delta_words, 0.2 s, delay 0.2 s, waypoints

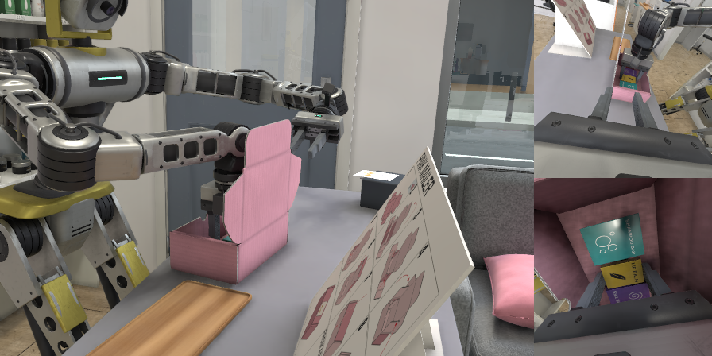R -55 372 916, 2 100 0, 90 -1 -44, 64. L 83 216 1095, -41 42 -81, -90 -3 44, 36. Base. Camera 392, 1 25 97, 100 -3 0

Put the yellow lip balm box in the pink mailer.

R up 43 tipaway 0 open 9 L left 9 down 47 near 20 ccw 1 close 36 B500500500
